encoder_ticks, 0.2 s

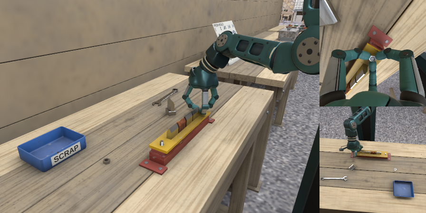R joints 54 -15 106 24 -59 140, 268 -196 48, 0 0 -100, -93 36 0, 14, tips 0 -16 136, 13 8 135, -13 8 135. Torso joints 811. Base. Camera 302 563 389, 13 -91 -40, -99 -15 1
2667,1883,3255,2323,1375,3643,14,0,-16,136,13,8,135,-13,8,135,811,0,0,2048

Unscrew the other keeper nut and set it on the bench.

2652,1873,3264,2280,1411,3726,0,0,-15,135,12,7,134,-12,7,134,811,0,0,2048
